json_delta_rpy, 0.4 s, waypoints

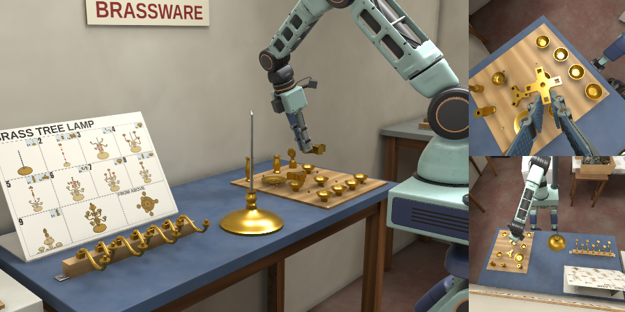R 499 -176 141, -17 -33 -93, -88 47 -1, 16. Base. Camera -272 1116 460, 61 -76 -23, -78 -63 -1

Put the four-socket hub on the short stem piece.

{"arm": {"position": {"x": -5.2, "y": 135.3, "z": 95.7}, "rotation": {"roll": 0.2, "pitch": 0.5, "yaw": -2.8}, "grip": 0.05}}
